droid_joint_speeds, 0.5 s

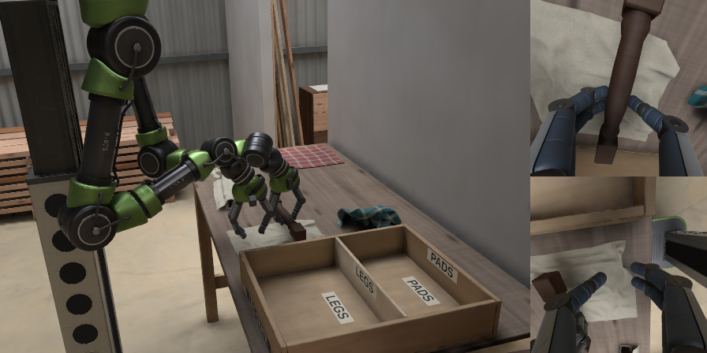R joints -21 -26 137 -16 -73 -157, 340 -151 106, 0 0 -100, -100 4 0, 33, tips 0 -26 145, 12 25 147, -12 25 147. L joints -40 5 102 -32 -77 -132, 475 -31 69, 5 1 -100, 99 14 5, 25, tips 0 20 145, 12 -21 147, -12 -24 146. Torso joints 707. Base. Camera 96 -1283 685, 23 91 -35, 96 -26 -4

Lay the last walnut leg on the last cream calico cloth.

[0.00, 0.00, 0.00, 0.00, 0.00, 0.00, 0.74, 0.000, 0.000, 0.000, 0.000, 0.000, 0.000, 0.000, 0.000, 0.000, -0.11, -0.02, -0.14, -0.08, 0.06, 0.20, 0.92, 0.000, 0.002, 0.000, 0.000, 0.004, -0.003, 0.000, 0.000, 0.000, 0.000, 0.000, 0.000, 0.000]
